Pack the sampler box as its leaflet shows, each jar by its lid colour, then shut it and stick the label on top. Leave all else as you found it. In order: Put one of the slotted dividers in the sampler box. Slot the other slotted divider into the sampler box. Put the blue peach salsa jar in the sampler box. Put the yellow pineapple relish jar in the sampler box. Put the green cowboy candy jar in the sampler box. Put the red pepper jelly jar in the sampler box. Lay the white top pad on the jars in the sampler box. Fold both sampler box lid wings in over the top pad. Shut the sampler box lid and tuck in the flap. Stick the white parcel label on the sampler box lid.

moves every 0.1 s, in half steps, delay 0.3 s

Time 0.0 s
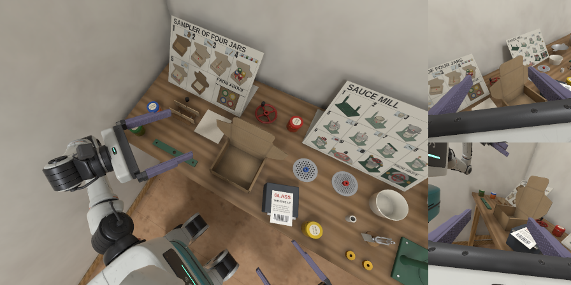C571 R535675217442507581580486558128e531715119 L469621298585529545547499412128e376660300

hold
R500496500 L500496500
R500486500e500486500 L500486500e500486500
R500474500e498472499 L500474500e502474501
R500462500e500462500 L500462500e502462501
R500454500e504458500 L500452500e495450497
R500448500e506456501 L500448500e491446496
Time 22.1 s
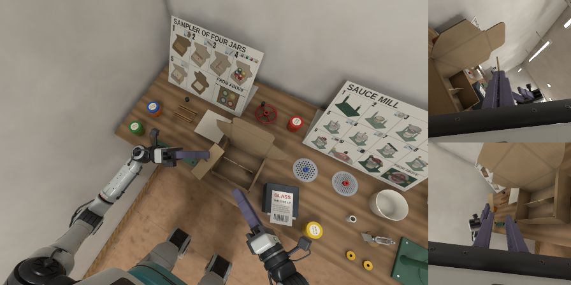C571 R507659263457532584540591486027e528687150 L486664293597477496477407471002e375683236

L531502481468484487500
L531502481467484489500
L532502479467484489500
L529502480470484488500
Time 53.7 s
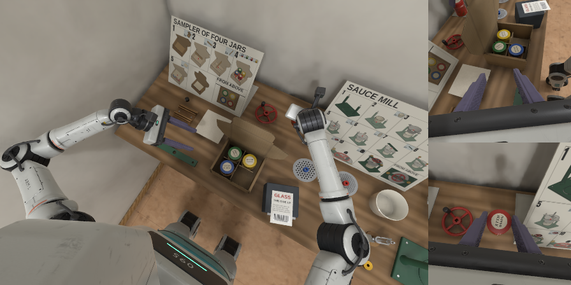C571 R576679336527584547586502448055e568632230 L468676312570571490486500401063e355631284

R497496384485490522500
R488496384489486519500
R473496388492480516500
R458494392498476514500
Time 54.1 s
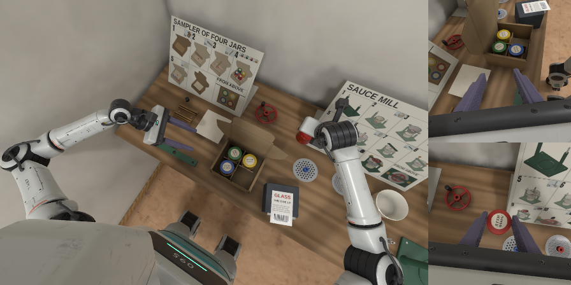C571 R577675313512591540588509453055e580632214 L468676312570571490486500401063e355631284

R444494401503470512500
R433494412508466510500
R422496422512464508500
R411498435514464504500e510496432
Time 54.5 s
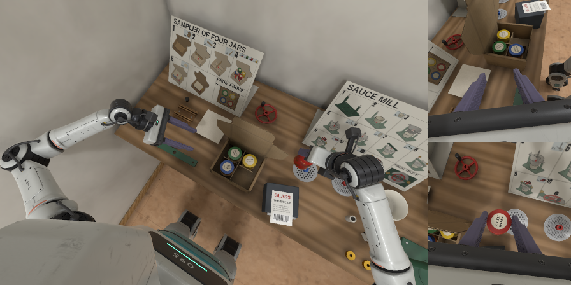C571 R569674290496592540593518469055e589635194 L468676312570571490486500401063e355631284

R401502456514466498500
R392506476514470493500
R389510501514474489500
R391514520514478484500
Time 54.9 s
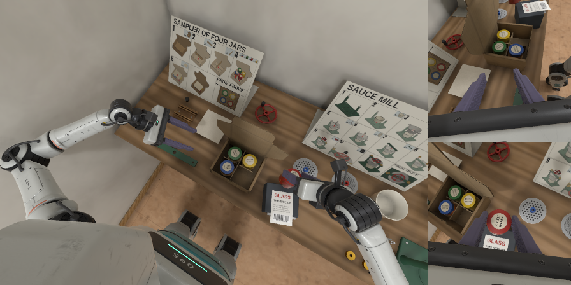C571 R550673276484587546598521495055e591635179 L468676312570571490486500401063e355631284

R395516531514482484500
R401512533512484484500
R419510526510488487500
R442506520509492491500
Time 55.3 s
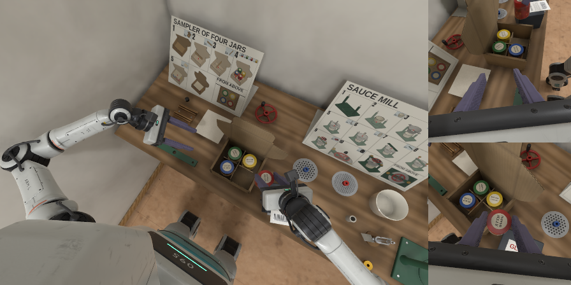C571 R527676279485584553599509514055e587642192 L468676312570571490486500401063e355631284

R472502509504494495500
R492498503
hold
hold
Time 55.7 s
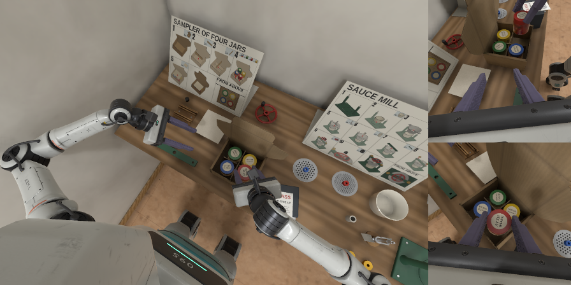C571 R514678284488582556598500521055e580646204 L468676312570571490486500401063e355631284

R502500501 L499500502
R503500503 L503500503 B498500500
R504500506 L506500507 B496500500
R505498509 L507500510 B494500500
R507498514 L507500514 B493500500
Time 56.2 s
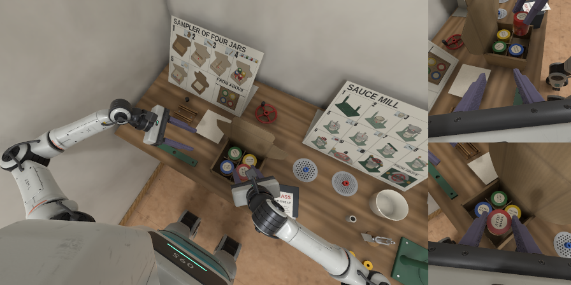C571 R514678284488582556598500521055e580646204 L468676313570571490486500401063e355631284

R509498518 L508500517 B491500500
R511498518 L510500520 B489500500
R513498519 L513500519 B487500500
R514498522 L514498522 B486500500
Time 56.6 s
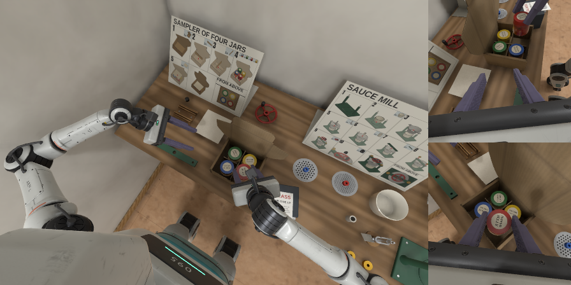C571 R514678284488582556598500521055e579645202 L468676313570571490486500401063e356634283

R515498525 L515500525 B485500499
R516498527 L516500527 B485500499
R516498527 L516500527 B484500500
R516498527 L515500529 B484500500
